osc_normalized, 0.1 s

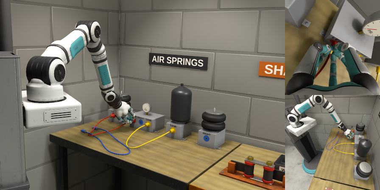R 630 424 62, 66 23 -72, 11 -97 -22, 9, tips 0 -13 145, 11 -4 145, 7 8 144, -6 13 146, -13 -7 146. Base. Camera -171 -1192 591, 47 86 -20, 88 -47 3

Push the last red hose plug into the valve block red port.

[-0.003, -0.004, 0.003, 0.000, 0.000, 0.000, 0.75, 0.000, 0.015, 0.001, -0.014, 0.005, 0.002, -0.003, -0.008, 0.002, 0.004, -0.009, 0.001, 0.008, 0.006, 0.001, 0.000, 0.000, 0.000]
